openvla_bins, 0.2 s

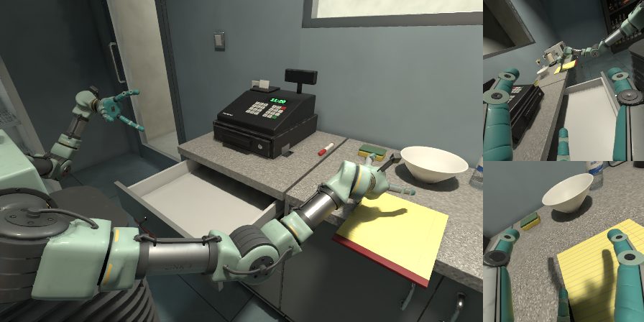R 412 64 738, 68 8 73, 13 97 -23, 142, tips 0 -82 147, 71 41 147, -70 40 147. L -410 -173 908, 88 26 -39, -46 39 -79, 142, tips 0 82 147, 71 -41 147, -71 -41 147. Camera 1372, -3 -88 -48

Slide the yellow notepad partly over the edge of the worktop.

121 121 114 135 128 129 224 128 136 128 122 124 128 136 122 129 128 128 128 128 128 128 255 128 128 128 128 128 128 128 128 128
